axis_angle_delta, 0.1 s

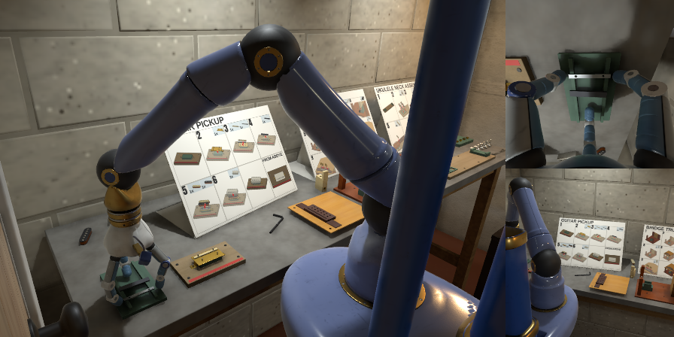R 351 393 28, -1 0 -100, 46 89 0, 79, tips 0 -48 147, 41 24 146, -41 23 146. Base. Camera -268 526 529, 77 -52 -38, -55 -83 2

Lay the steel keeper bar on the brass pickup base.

position: 0.0 0.0 -0.3; gripper: 7.9; thumb: 0.0 0.0 0.0; index: 0.0 0.0 0.0; middle: 0.0 0.0 0.0
